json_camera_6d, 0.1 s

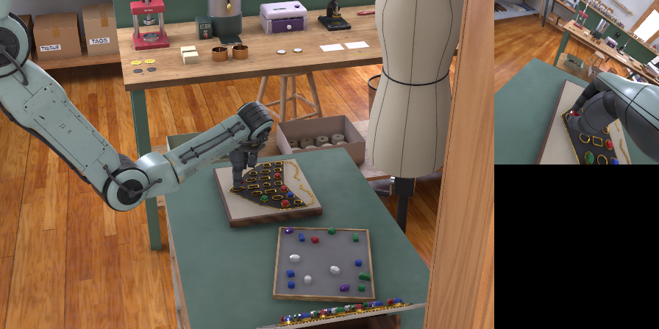R -26 35 1824, -9 86 50, -2 -50 86, 5, tips 20 38 148, 21 71 150, 8 52 85, -13 49 75. Camera 993, -3 -87 -49
{"arm": {"position": [-0.026, 0.035, 1.824], "rotation": [-0.996, -0.070, -0.060, -0.017, -0.502, 0.865], "gripper": 0.005, "thumb": [0.020, 0.038, 0.148], "index": [0.021, 0.071, 0.150], "middle": [0.008, 0.052, 0.085], "ring": [-0.013, 0.049, 0.075]}}

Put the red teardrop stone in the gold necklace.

{"arm": {"position": [-0.026, 0.038, 1.826], "rotation": [-0.996, -0.071, -0.060, -0.016, -0.504, 0.864], "gripper": 0.000, "thumb": [0.020, 0.041, 0.147], "index": [0.022, 0.069, 0.150], "middle": [0.008, 0.052, 0.085], "ring": [-0.013, 0.049, 0.075]}}
